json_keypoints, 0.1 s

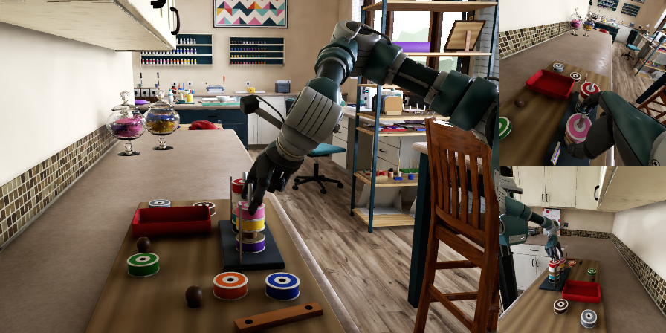R 537 -24 122, 38 12 -92, 28 -96 -1, 69, tips 15 5 124, 24 89 125, 6 89 125, -10 40 66, -22 39 60. Base. Camera 373 745 366, 21 -95 -22, -98 -21 0
{"arm": {"points": [490.7, -38.7, 232.4, 524.2, 18.2, 122.7, 549.5, -67.0, 122.3], "thumb": [15.0, 4.9, 124.3], "index": [23.9, 88.7, 125.4], "middle": [6.4, 88.8, 125.3], "ring": [-9.7, 40.3, 66.2], "little": [-21.6, 39.0, 59.9]}, "base": [0.0, 0.0, 0.000]}

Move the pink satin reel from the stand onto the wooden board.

{"arm": {"points": [490.3, -37.9, 220.8, 523.9, 19.2, 111.3, 549.3, -66.3, 110.8], "thumb": [15.0, 5.2, 124.4], "index": [23.9, 88.1, 125.4], "middle": [6.3, 89.0, 125.3], "ring": [-9.7, 40.5, 65.7], "little": [-21.5, 39.0, 60.0]}}
